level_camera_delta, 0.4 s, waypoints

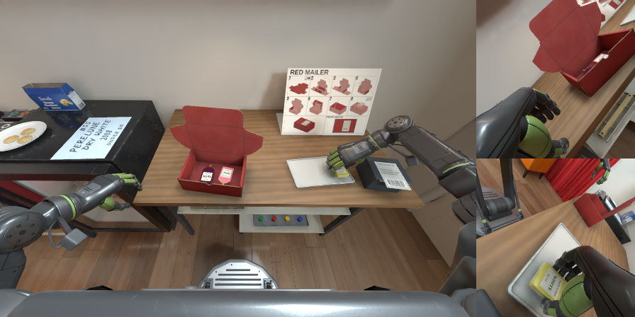R 410 525 388, -1 99 14, -98 2 -22, 45, tips 16 16 124, 21 78 125, 4 76 125, -13 74 121, -27 74 110. L -326 450 226, 10 96 27, -36 28 -89, 40, tips 14 -20 124, 21 -75 125, 4 -75 125, -13 -75 122, -28 -77 109. Base. Head 0 50. Camera 1377, 0 77 64, 100 0 0

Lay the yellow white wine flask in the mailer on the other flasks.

R496427498500501500486t499514498i500493498m500494499r500498500l500500500 L500500500500500500501t500500500i500500500m500500500r500500499l500501499 B500500500
